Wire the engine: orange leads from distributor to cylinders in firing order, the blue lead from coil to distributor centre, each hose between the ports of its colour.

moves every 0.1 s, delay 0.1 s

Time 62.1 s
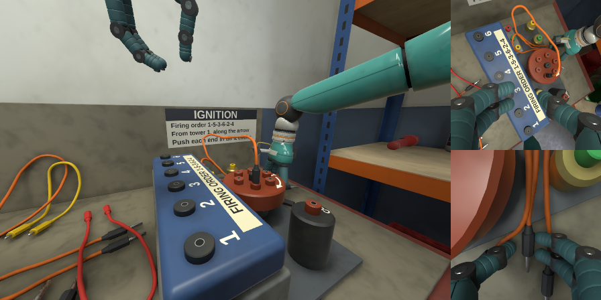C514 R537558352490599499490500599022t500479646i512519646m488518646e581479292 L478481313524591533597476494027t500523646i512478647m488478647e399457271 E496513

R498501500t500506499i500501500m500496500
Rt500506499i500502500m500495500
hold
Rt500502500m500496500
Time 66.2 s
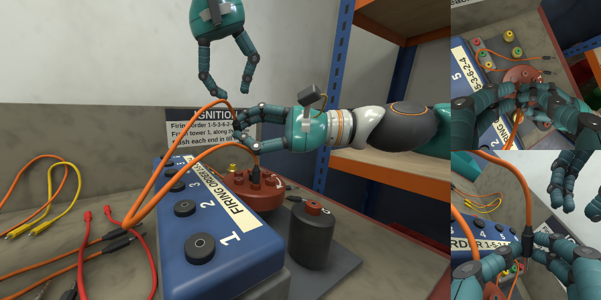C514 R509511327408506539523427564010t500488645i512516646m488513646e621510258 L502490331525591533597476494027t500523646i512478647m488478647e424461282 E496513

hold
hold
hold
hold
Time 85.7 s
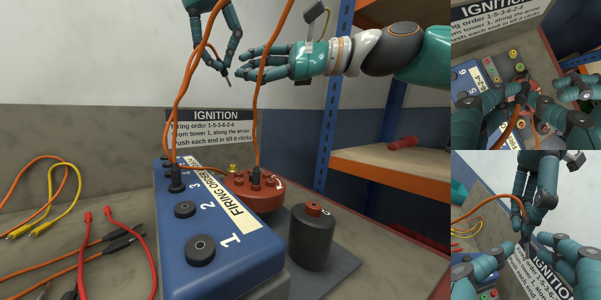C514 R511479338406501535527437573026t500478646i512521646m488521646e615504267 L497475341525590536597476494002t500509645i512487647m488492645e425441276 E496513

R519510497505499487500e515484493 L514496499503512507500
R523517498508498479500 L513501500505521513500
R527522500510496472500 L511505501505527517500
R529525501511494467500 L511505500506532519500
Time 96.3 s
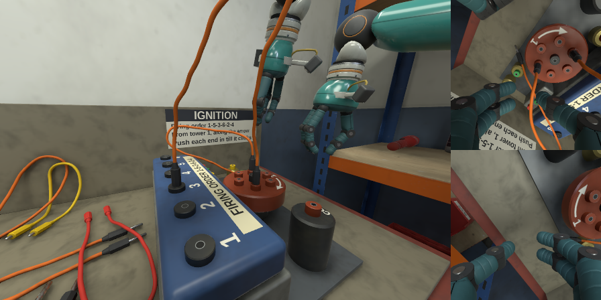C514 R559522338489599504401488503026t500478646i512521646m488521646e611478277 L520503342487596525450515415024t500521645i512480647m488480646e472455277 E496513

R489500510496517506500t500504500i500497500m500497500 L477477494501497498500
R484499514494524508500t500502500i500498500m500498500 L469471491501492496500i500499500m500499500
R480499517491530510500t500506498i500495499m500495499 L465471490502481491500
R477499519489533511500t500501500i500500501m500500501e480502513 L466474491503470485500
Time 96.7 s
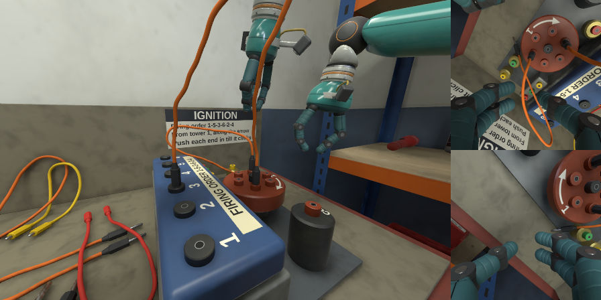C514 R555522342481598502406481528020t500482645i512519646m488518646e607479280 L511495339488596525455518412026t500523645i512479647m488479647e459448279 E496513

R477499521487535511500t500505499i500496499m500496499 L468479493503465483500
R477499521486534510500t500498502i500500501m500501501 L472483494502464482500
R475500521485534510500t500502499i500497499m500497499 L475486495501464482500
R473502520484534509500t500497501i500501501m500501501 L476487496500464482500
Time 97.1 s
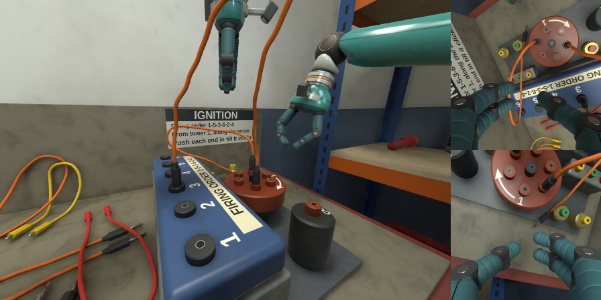C514 R544522350466594498435478573014t500485644i512516646m488516646e597480286 L498485335498596527506527404027t500523645i512479647m488479647e438442279 E496513

R468504519482532509500 L477488496499464482500
R463507517482530509500i500501501 L478488496499464481500
R460511511486523506500 L478489496498464481500e469495489
R459515504491515504500 L478489496496464481500
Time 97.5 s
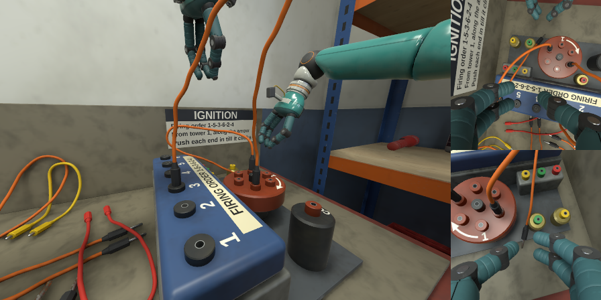C514 R530523358451587494479495598017t500483645i512517647m488517647e582482291 L488480333509595530560519423027t500523645i512479647m488479647e423441275 E496513

R460517498495508502500 L478488496495465481500
R464517496 L478490496494466482500
R473513496 L481491497494470483500
R483509497 L484492497495475486500
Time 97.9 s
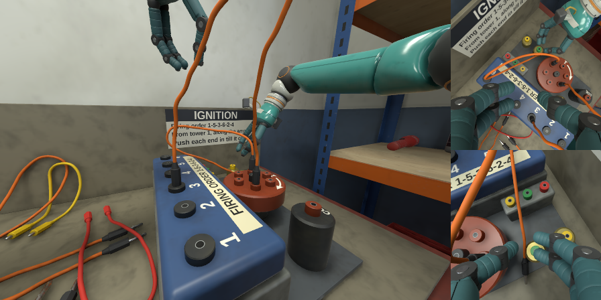C514 R513530358447585493494504600017t500482645i512517647m488517647e571486293 L479475332519593532593493464027t500523645i512479647m488479647e411440270 E496513

R492505498 L489494498496481490500
L493496499497488493500
hold
hold
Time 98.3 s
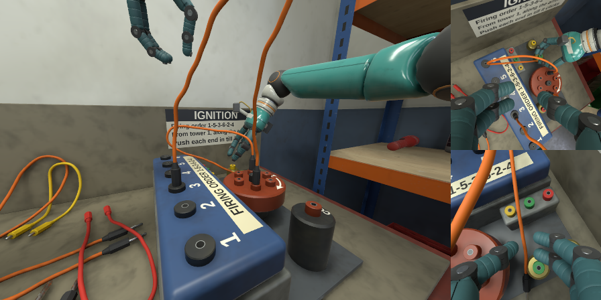C514 R508532357447585493493504600017t500482645i512517647m488517647e569487293 L474473331525591533597476493027t500523645i512479647m488479647e404441267 E496513

L500500500500500500500
hold
R499501500
R495505499
R490510497e499503500
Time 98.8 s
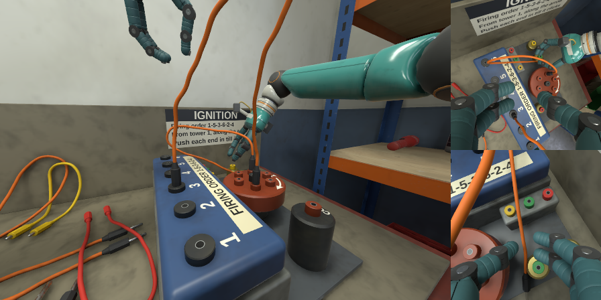C514 R508533357447585493493504600017t500482645i512517647m488517647e569487293 L473472331525591533597475494027t500523645i512479647m488479647e404441266 E496513

R486514495
R484515494
R485514495
R488511496
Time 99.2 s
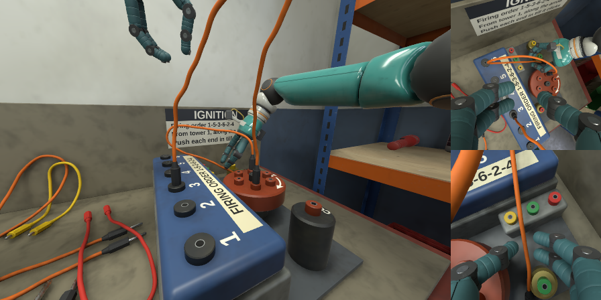C514 R502538355447585493493504600017t500482645i512517647m488517647e568490293 L473472331525591533597476494027t500523645i512479647m488479647e404441267 E496513

R494506498
hold
R500501500
hold
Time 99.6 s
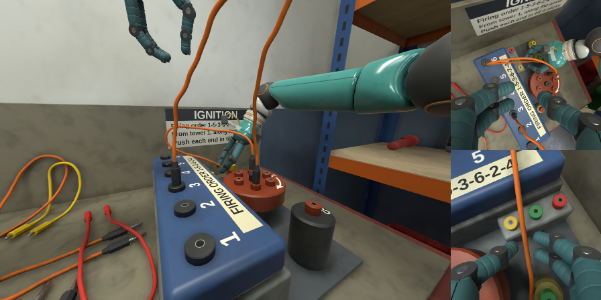C514 R500541355447585493493504600017t500482645i512517647m488517647e566491293 L473472331525591533597476494027t500523645i512479647m488479647e404440267 E496513

Rt500503501i500495500m500495500
Rt500504501i500494500
Rt500505500m500494500
Rt500506500i500494500m500494500
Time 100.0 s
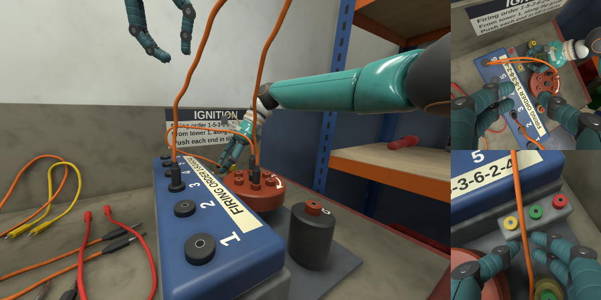C514 R500541355447585493493504600011t500485646i512513647m488513647e566491293 L473472331525591533597476494027t500523645i512479647m488479647e404441267 E496513

Rt500506500i500494500m500494500
Rt500506500i500494500m500494500
Rt500506499i500494499m500494499
Rt500505499i500492499m500493499
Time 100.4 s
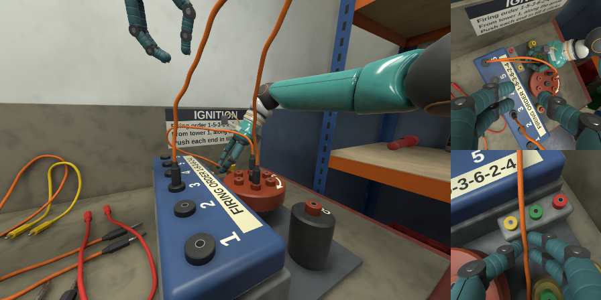C514 R500541355447585493493504600003t500489647i512509648m488509648e566491293 L473472331525591533597476494027t500523645i512479647m488479647e404441267 E496513

Rt500502499i500492499m500492499
Ri500492499
Rt500508497i500494497m500494497
Rt500515494i500490495m500491495
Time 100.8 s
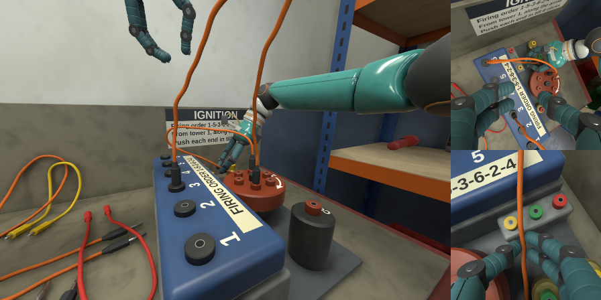C514 R500541355447585493493504600002t500487648i512506649m488506648e566491293 L473472331525591533597476494027t500523645i512479647m488479647e404441267 E496513

Rt500521491i500487493m500487493
Rt500520491i500486493
hold
hold
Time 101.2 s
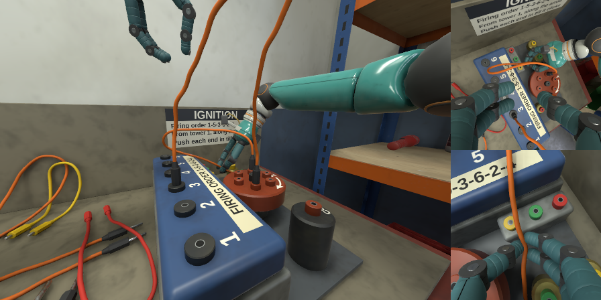C514 R500541355447585493493504600000t500490647i512506648m488507648e566491293 L473472331525591533597476494027t500523645i512479647m488479647e404441267 E496513

hold
hold
R502494502
R505488504
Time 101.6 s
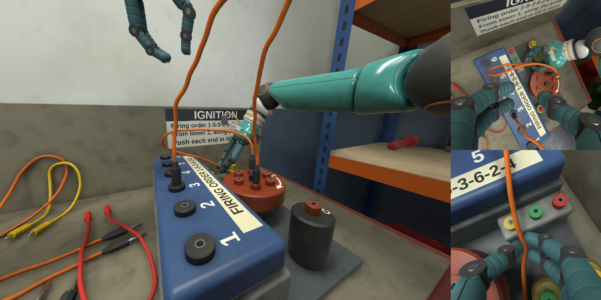C514 R500541355447585493493504600000t500490647i512505648m488507648e566491293 L473472331525591533597476494027t500523645i512479647m488479647e404441267 E496513

R510484506
R515485508
R519490509
R522497509
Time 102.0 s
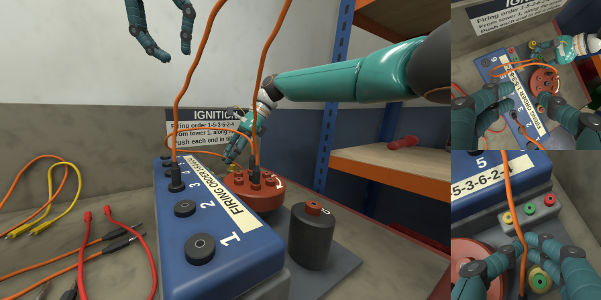C514 R505534358447585493493504600000t500490647i512505648m488507648e566488293 L473472331525591533597476494027t500523645i512479647m488479647e404441267 E496513

R523501508
R523504507
R523507505
R522510504
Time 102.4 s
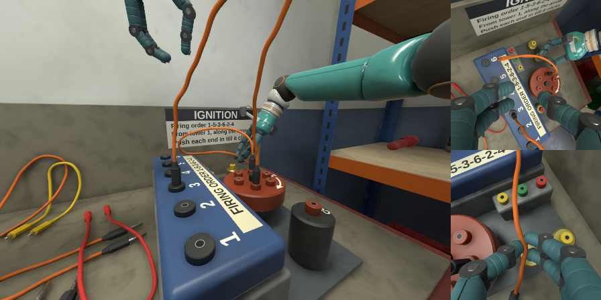C514 R516536361447585493493504600000t500490647i512506648m488507648e568487293 L473472331525591533597476494027t500523645i512479647m488479647e404441267 E496513

R518509503
R514507502
R508504501
hold
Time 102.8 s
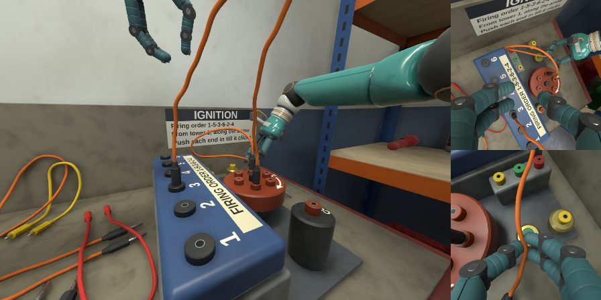C514 R522539362447585493493504600000t500490647i512506648m488507648e570488293 L473472331525591533597476494027t500523645i512479647m488479647e404441267 E496513

hold
R499500500
hold
R501503500
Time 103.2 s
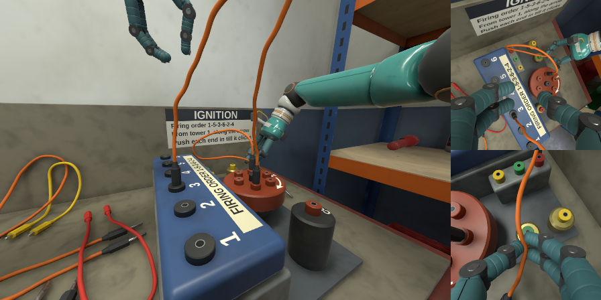C514 R522539362447585493493504600000t500490647i512506648m488507648e570488293 L473472331525591533597476494027t500523645i512479647m488479647e404441267 E496513

R504509499
R508515498
R510519498
R510521498
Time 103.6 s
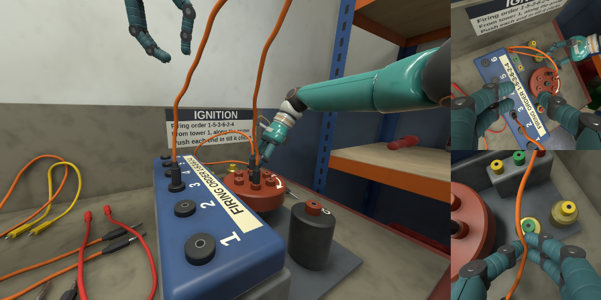C514 R524543361447585493493504600000t500490647i512506648m488507648e571490293 L473472331525591533597476494027t500523645i512479647m488479647e404441267 E496513

R509518498
R506512499
R503505500
hold
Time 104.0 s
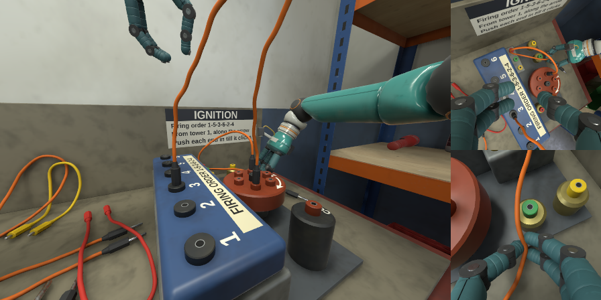C514 R528550361447585493493504600000t500490647i512506648m488507648e572493292 L473472331525591533597476494027t500523645i512479647m488479647e404441267 E496513

hold
hold
Rt500513493i500492495m500490495
Rt500501497i500503498m500501498
Rt500491499i500512499m500511499
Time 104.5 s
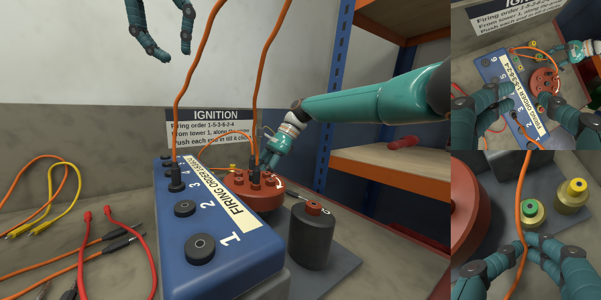C514 R528550361447585493493504600000t500490646i512506647m488507648e572494292 L473472331525591533597476494027t500523645i512479647m488479647e404441267 E496513

Rt500489499i500514499m500513499
Rt500488500i500513500m500513500
Rt500494500i500507500m500507500
Rt500498500i500502500m500502500
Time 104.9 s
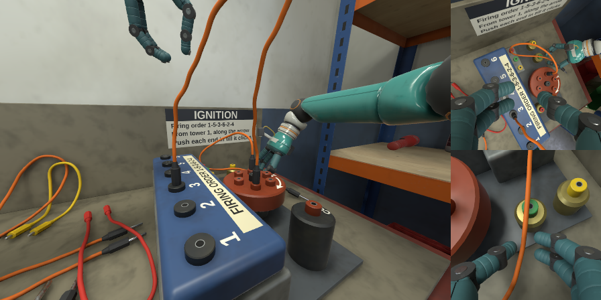C514 R528550361447585493493504600023t500479645i512520646m488519646e572494292 L473472331525591533597476494027t500523645i512479647m488479647e404441267 E496513

hold
Rt500501500i500499500
hold
R503495500
R508488500
R516478497498506494500e525488498
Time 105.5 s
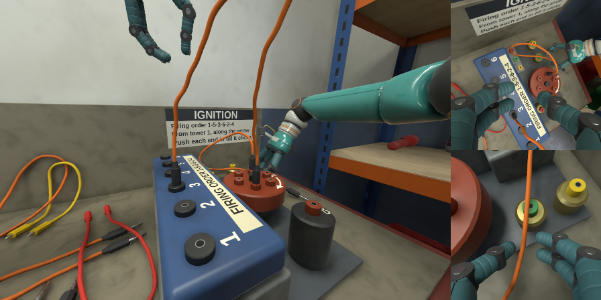C514 R528548361447585493493504600024t500479645i512520646m488520646e573493292 L473472331525591533597476494027t500523645i512479647m488479647e404441267 E496513

R522471491494514486500e535481496
R527469484493522480500e537476495 Le500497498
R528470481493527476500
R529472480495530475500
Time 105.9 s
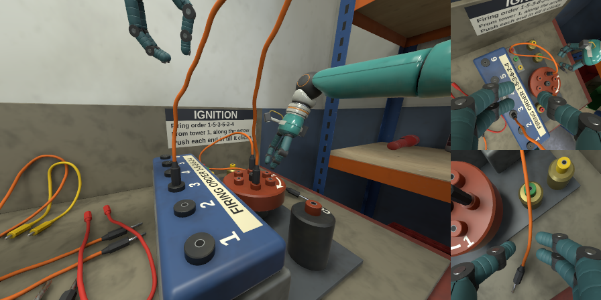C514 R539537356466594497519510598024t500479645i512520646m488520646e586486290 L473472331525591533597476494027t500523645i512479647m488479647e404440266 E496513

R529481480496530475500
R526500483498523481500
R520519487500514489500
R513527492500507495500
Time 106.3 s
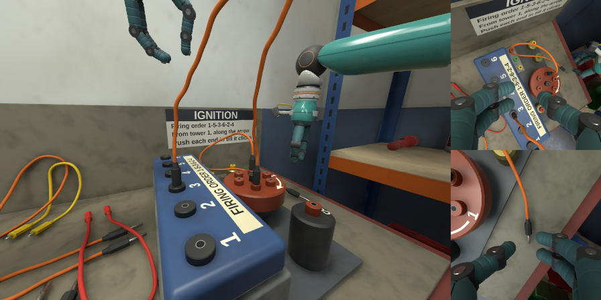C514 R551533349497600501555501583024t500479645i512520646m488520646e594478287 L473472331525591533597475494027t500523645i512479647m488479647e404440266 E496513

R507521496
R502511498
hold
hold
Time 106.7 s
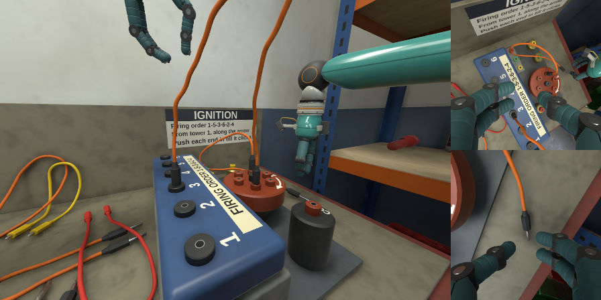C514 R554540347500600501558500581024t500479645i512520646m488520646e597482286 L473472331525591533597476494027t500523645i512479647m488479647e404440266 E496513

hold
R500507501502499503500
R500515501504498507500
R501524500506498510500
R500529501507498512500
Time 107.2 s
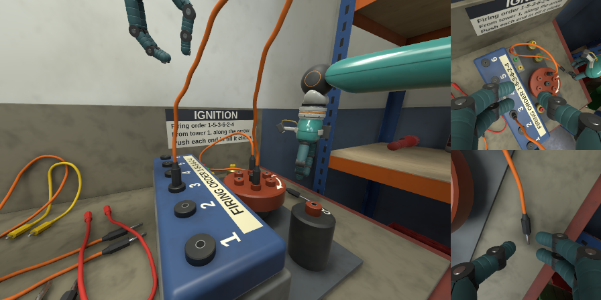C514 R554543347495600503557500582024t500479645i512520646m488520646e600484284 L473472331525591533597475494027t500523645i512479647m488479647e404440266 E496513

R500528501505498508500
R498523502
R497518502501500501500
R498515501
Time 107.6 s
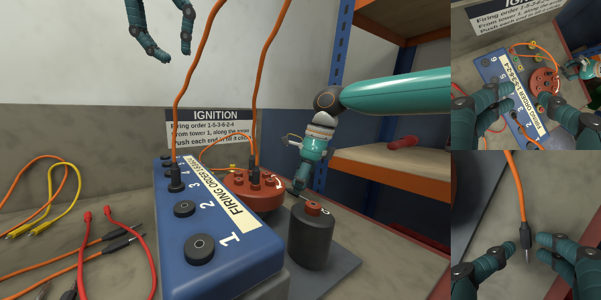C514 R553554348484598510555501583024t500479645i512520646m488520646e604491280 L473472331525591533597476494027t500523645i512479647m488479647e404440266 E496513

R499508500
R500503500
hold
hold
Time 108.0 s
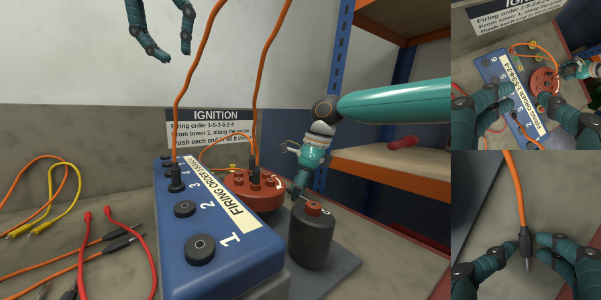C514 R553558348483598511555500583024t500479645i512520646m488520646e604493280 L473472331525591533597476494027t500523645i512479647m488479647e404440266 E496513

R500502500t500504500i500497500m500497500
Rt500505500i500496500m500496500
Ri500496500
R499502499t500505500i500496500m500496500
Rt500505500i500496500e500497501
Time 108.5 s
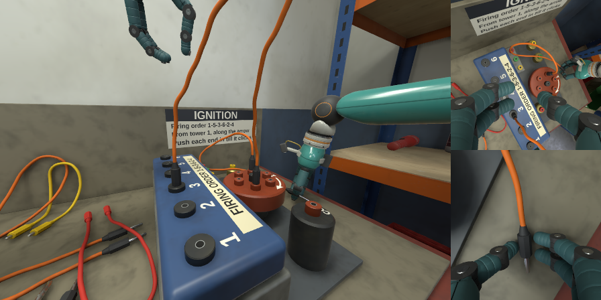C514 R553558348483598511555500583017t500483645i512517646m488518646e603493280 L473472331525591533597476494027t500523645i512479647m488479647e404440266 E496513

Ri500496500m500496500
Rt500499500i500499500m500496501
Rt500503499i500498499m500499500
Rt500508497i500495498m500495499
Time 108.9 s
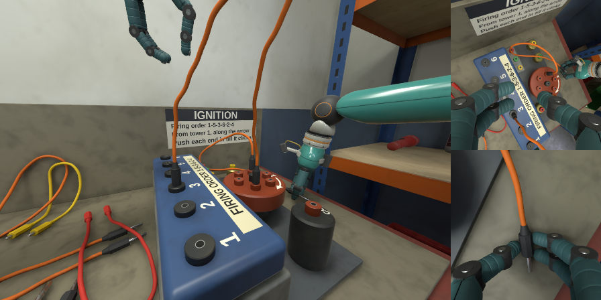C514 R553558348484598511555500583013t500486646i512515647m488516646e604492280 L473472331525591533597476494027t500523645i512479647m488479647e404440266 E496513

Rt500514494i500491497m500492497
Rt500514493i500490496m500490496
Rt500513494i500489496m500489496
Rt500511495 L501500501
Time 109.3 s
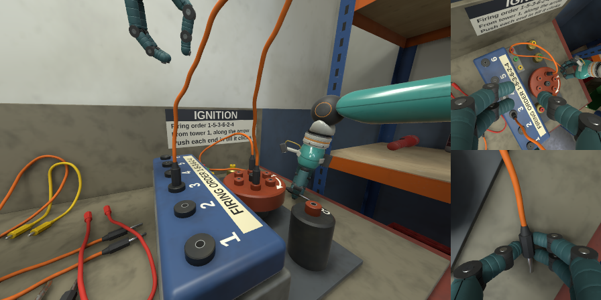C514 R553558348484598511555500583009t500489644i512514646m488516646e604492280 L473472331525591533597476494027t500523645i512479647m488479647e404440266 E496513

R500499499 L507501503
R500493499 L515502507
R500482500t500509497i500491497m500491498 L526503513
R499470501t500507498i500492498m500493498 L536504517
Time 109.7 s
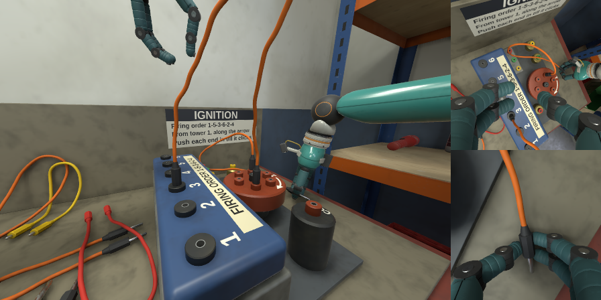C514 R553556348483598510555500583009t500489644i512514646m488516646e604491280 L478473333525591533597476494027t500523645i512479647m488479647e410440270 E496513

R497458500 L539506519
R494448499t500508497 L537506518500499500500
R490442498500499501500i500493497 L527504514
R484440497502497504500 L518503509
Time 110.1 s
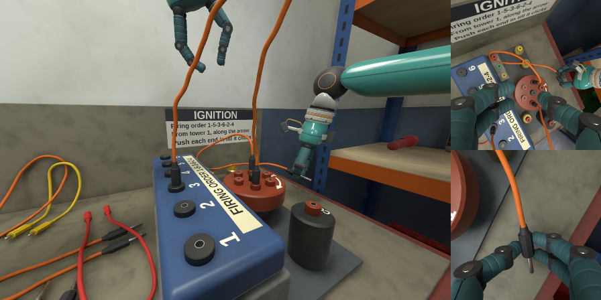C514 R551540348483598511556500583010t500488645i512513647m488515646e605484281 L492475340525591533597476494027t500523645i512479647m488479647e422441275 E496513

R475444495507492511500e508481496 L508501504
R467451492513486519500t500509496e516491490
R462461491519483524500i500492497 L500500500
R460470491523482527500t500510495i500491496m500492497
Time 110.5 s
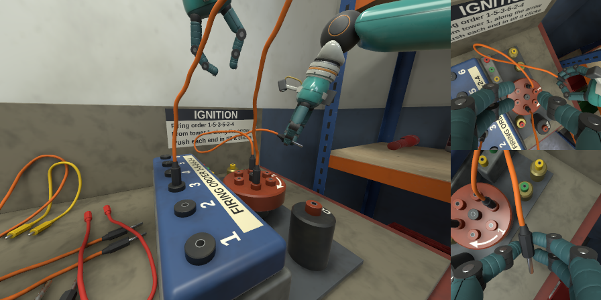C514 R541516346467593518545499589010t500488645i512513646m488515646e608477280 L497475343525591533597476495027t500523645i512479647m488479647e428441277 E496513

R459479491526483527500t500512495i500490496m500491497
R460483492528485526500m500490497
R460485492529487525500i500490496
R460486492530489524500
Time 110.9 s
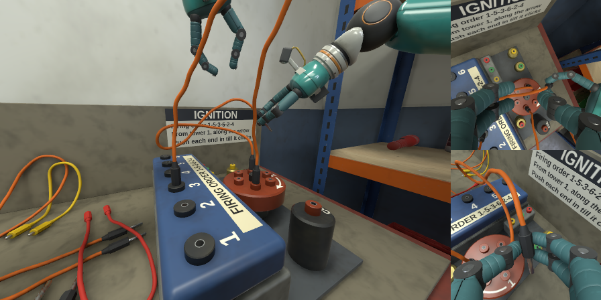C514 R520504342426557536525473593009t500488645i512513646m488515646e616491271 L496475343525591533597476495027t500523645i512479647m488479647e427441277 E496513

R465487493528492522500
R470489495524495519500
R478492496517498513500
R486496498511499508500t500510496i500491497m500492497
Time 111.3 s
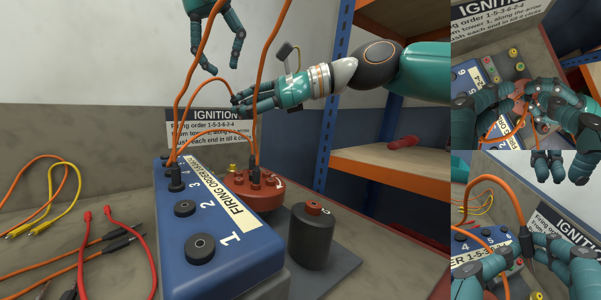C514 R506498340411521541526449582009t500488645i512513646m488515646e613505269 L496475343525591533597476495027t500523645i512479647m488479647e427441277 E496513

R494498499506499504500t500507497i500493497m500493497
hold
R500500500500500501500
Rt500508497m500494498
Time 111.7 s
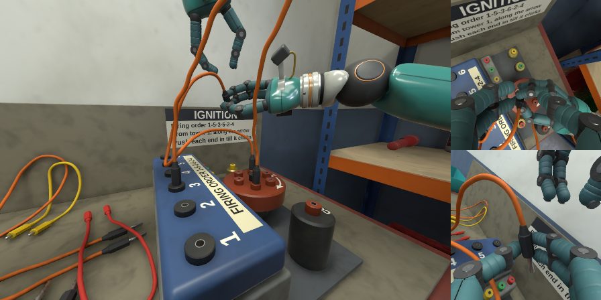C514 R503497339410510542529442576009t500488645i512513646m488515646e610511268 L496475343525591533597476495027t500523645i512479647m488479647e427441277 E496513

L500502499
L500507496
L500513493501500500500
L500521489502500499500
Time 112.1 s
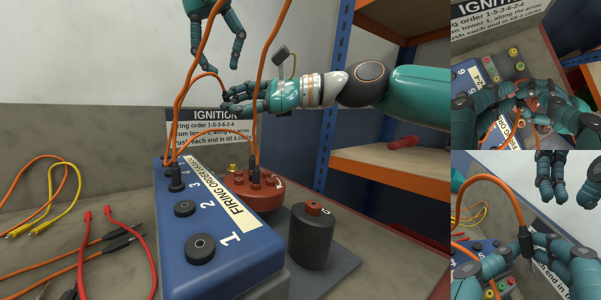C514 R503497339410509542530443576009t500487645i512513646m488515646e610511268 L496476342525591533597476495027t500523645i512479647m488479647e427441277 E496513

L500526486502500498500
L501526488502501498500
L502522493
L503517498e498504501
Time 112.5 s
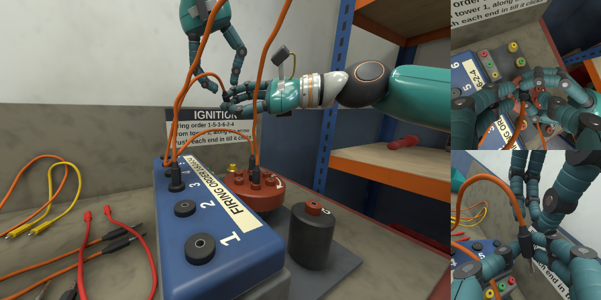C514 R503497339410509542530443576009t500487645i512513646m488515646e610511268 L497486337526590536596474494027t500523645i512479647m488479647e420445276 E496513

L502513502
L502506502
hold
L500500500
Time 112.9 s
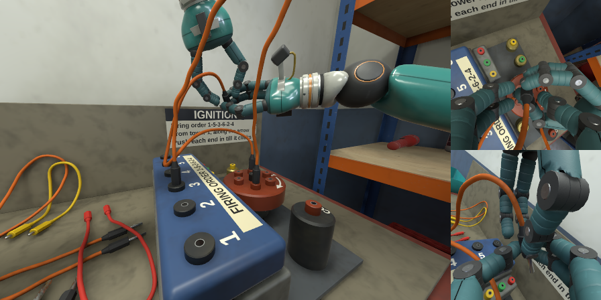C514 R503497339410509542530443576009t500487645i512513646m488515646e610511268 L498492337526589536596474493027t500523645i512479647m488479647e420447277 E496513

hold
hold
L500500502t500495500i500506500m500505500
L500499504
Lt500495500m500505500
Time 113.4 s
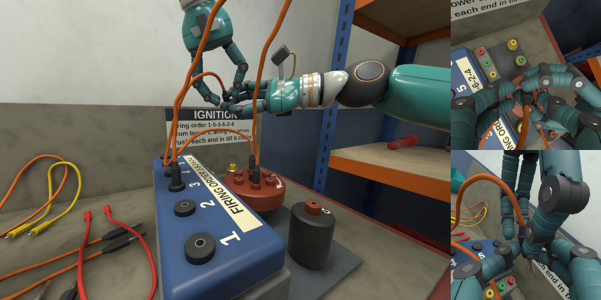C514 R503497339410509542530443576009t500487645i512513646m488515646e610511268 L498492338526589536596474493023t500521645i512481647m488480647e420447277 E496513

Lt500495500i500506500m500501500
Lt500495500i500506500m500500499
Lt500495500i500506500m500500499
Lt500499500i500501500m500502500
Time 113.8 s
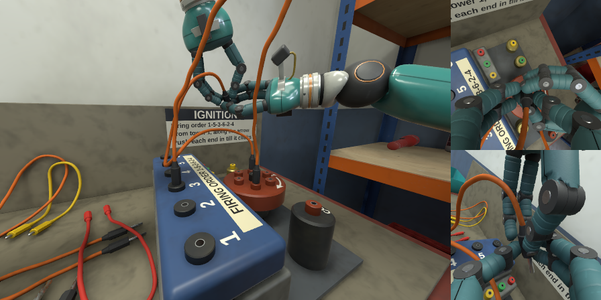C514 R503497339410509542530443576009t500488645i512513646m488515646e610511268 L498492338526589536596474493014t500516646i512486647m488481647e420447277 E496513

Lt500494497i500506497m500506499
Lt500486493i500513494m500512496
Lt500478488i500519491m500518493
Lt500478489i500520491m500517493
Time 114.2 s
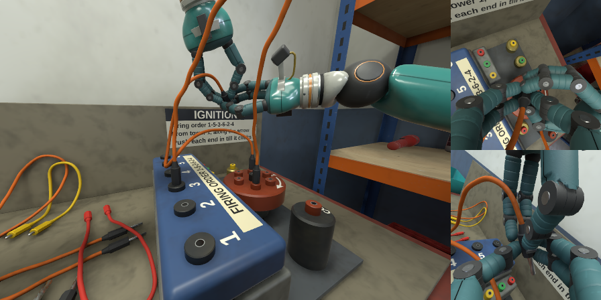C514 R503497339410509542530443576009t500488645i512514646m488515646e610511268 L498492338526589536596474493005t500511643i512488646m488487645e420447277 E496513

Li500521490m500515494
Lt500482491m500515494
hold
Rt500506497i500494498m500496498
Rt500502499i500498499m500499499
Rt500499500i500501500m500501500
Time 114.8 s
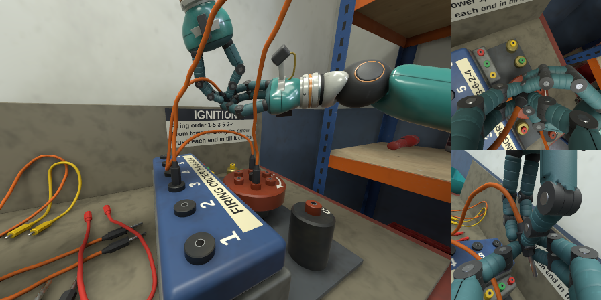C514 R503497339410509542530443576010t500487645i512514646m488514646e610511268 L498492338526589536596474493004t500510643i512489646m488488645e420447277 E496513

Rt500498500i500502500m500502500
Rt500497500i500503500m500503500
Rt500496500i500504500m500505500 Lt500488495i500516493m500511496
Rt500491500i500507500m500506500 Lt500489495i500514493m500510496
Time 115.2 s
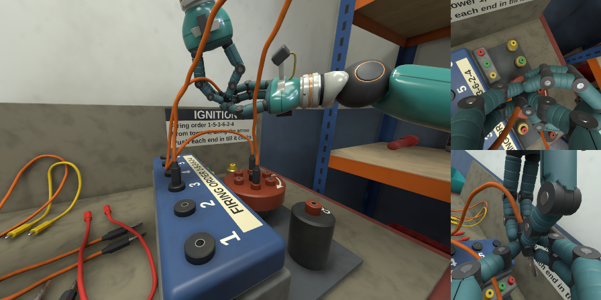C514 R503497339410509542530443576013t500486645i512516646m488516646e610511268 L498492338526589536596474493004t500509643i512490646m488488645e420447277 E496513

Rt500490500i500508501m500504501
Rt500491500m500501501 Li500514494
Rt500494500i500501501m500500501
Rt500500501i500498500
